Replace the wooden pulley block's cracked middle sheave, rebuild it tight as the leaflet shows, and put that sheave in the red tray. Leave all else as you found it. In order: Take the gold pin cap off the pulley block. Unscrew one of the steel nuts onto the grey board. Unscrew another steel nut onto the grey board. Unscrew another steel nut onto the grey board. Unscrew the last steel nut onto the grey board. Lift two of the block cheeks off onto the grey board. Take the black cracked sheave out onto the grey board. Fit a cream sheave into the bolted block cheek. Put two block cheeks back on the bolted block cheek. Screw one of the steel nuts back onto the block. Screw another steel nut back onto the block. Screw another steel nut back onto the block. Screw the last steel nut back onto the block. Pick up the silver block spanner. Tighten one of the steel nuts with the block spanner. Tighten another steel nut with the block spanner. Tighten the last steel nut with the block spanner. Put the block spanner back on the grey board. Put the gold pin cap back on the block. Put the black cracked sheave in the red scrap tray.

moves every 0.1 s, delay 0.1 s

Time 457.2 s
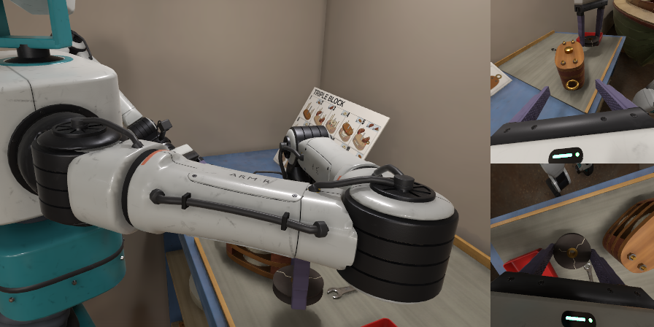C522 R528612393500600500511500599089e531540318 L483609461570550449441500419116e384527519

R528488465500508500500
R532496461500508500500
R533499460499508500500
R532500461499508500500
R531501462500508499500
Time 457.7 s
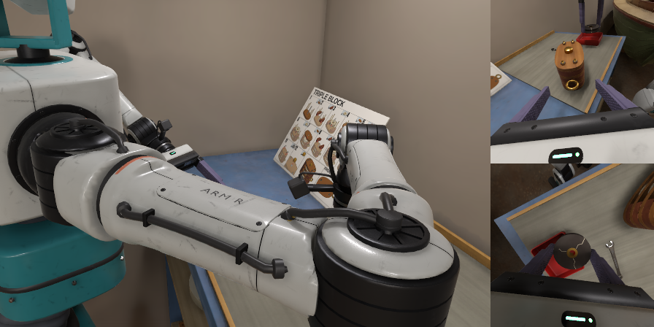C522 R545609373499600500526500597089e522539301 L483609461570550449441500419116e384527519

R526506469500507499500
R517515479499505500500
R509521488499503500500
R504521496500502499500
R501515500
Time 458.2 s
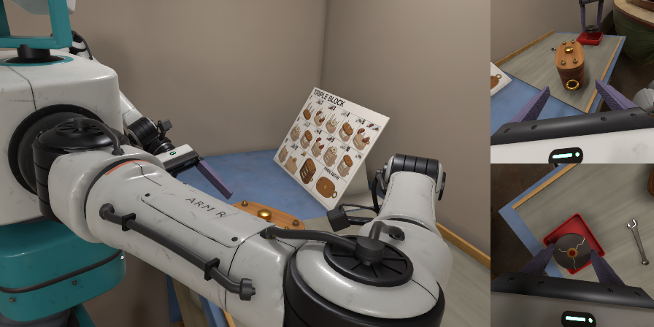C522 R553617363500600500534500594089e518540297 L484609461570550449441500419116e384527519

R499507500
hold
hold
hold
hold
R502508504e504507504
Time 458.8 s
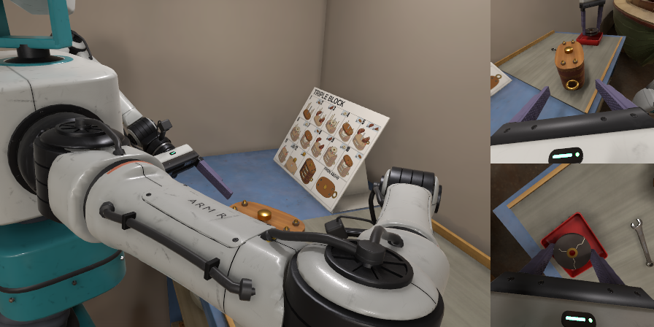C522 R553619363500600500534500594089e518541297 L483609461570550449441500419116e384527519

R504517507
R503521505
R501520501
R500516500
R500510500
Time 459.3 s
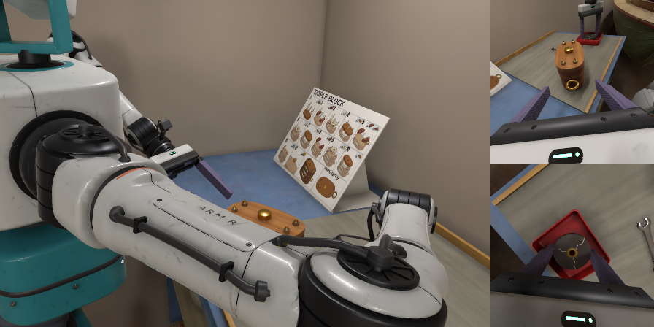C522 R554629365500600500534500594089e520544300 L483609461570550449441500419116e384527518

R500505499
hold
hold
R500500500500500500514
R500500500500500500508
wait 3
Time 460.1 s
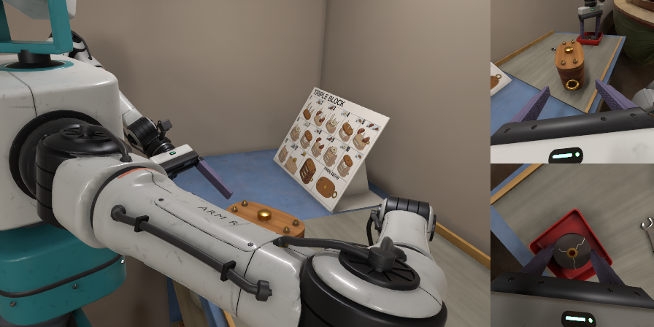C522 R554630365500600500534500594103e520544300 L483609461570550449441500419116e384527518

hold
R500499500
R500490500
R500478500
R498464500
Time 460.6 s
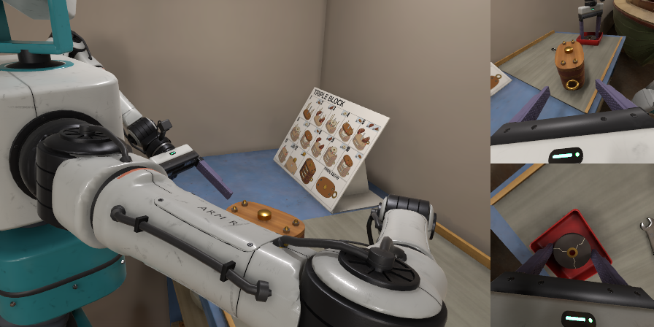C522 R554627365500600500534500594097e520543299 L484609461570550449441500419116e384527518

R495455499
R486453498
R476455496
R470460495
R469465494
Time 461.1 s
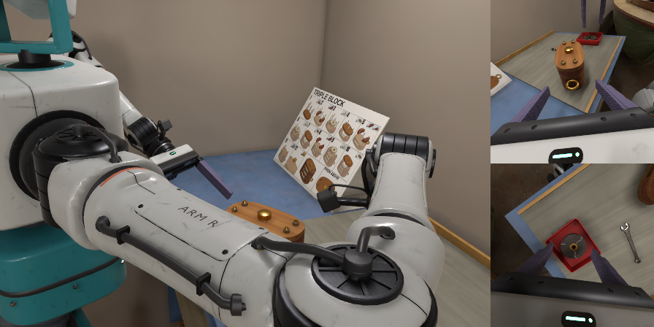C522 R545601363501600501534499594097e515540294 L483609461570550449441500419116e384527518

R475474495
R483483497
R491492499
hold
hold
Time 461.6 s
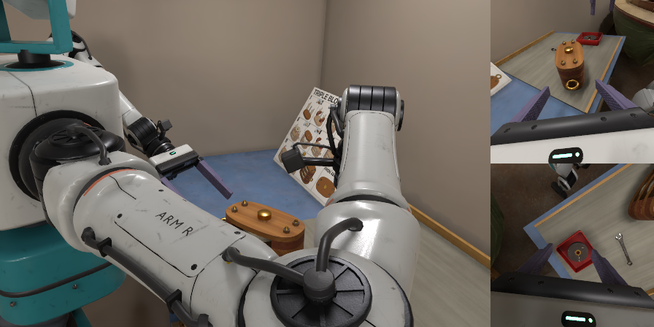C522 R537593361501600500534500594097e513539291 L483609461570550449441500419116e384527518

R500500500
hold
hold
hold
hold
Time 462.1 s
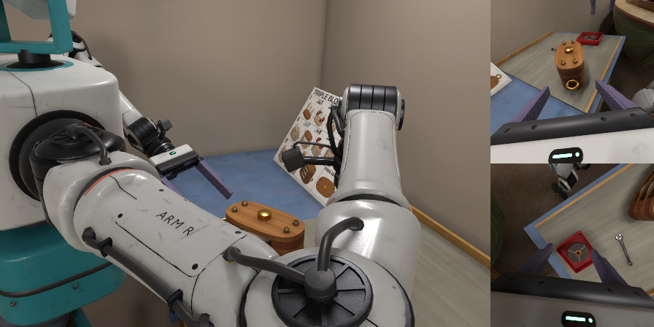C522 R537593361500600500534500594097e513539291 L483609461570550449441500419116e384527518

hold
hold
hold
hold
hold
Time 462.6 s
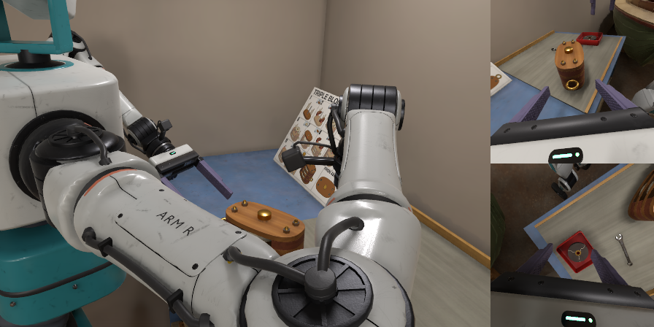C522 R537593361500600500534500594097e513539291 L483609461570550449441500419116e384527518

done
